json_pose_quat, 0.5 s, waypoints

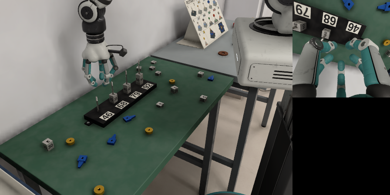R 604 -36 145, 0 0 -100, 85 53 0, 41, tips 0 -28 147, 27 -8 147, 17 23 147, -17 23 147, -27 -8 147. Base. Camera 240 763 599, 20 -83 -53, -97 -22 -2
{"arm": {"position": [0.604, -0.036, 0.145], "rotation": [0.000, -0.485, -0.874, -0.001], "gripper": 0.041, "thumb": [0.000, -0.028, 0.147], "index": [0.027, -0.008, 0.147], "middle": [0.017, 0.023, 0.147], "ring": [-0.017, 0.023, 0.147], "little": [-0.027, -0.008, 0.147]}, "base": [0.000, 0.000, 0.000]}

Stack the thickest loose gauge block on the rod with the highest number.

{"arm": {"position": [0.683, 0.135, 0.106], "rotation": [0.001, -0.481, -0.877, 0.000], "thumb": [0.000, -0.028, 0.146], "middle": [0.016, 0.023, 0.146], "little": [-0.027, -0.008, 0.146]}, "base": [0.000, -0.001, -0.001]}
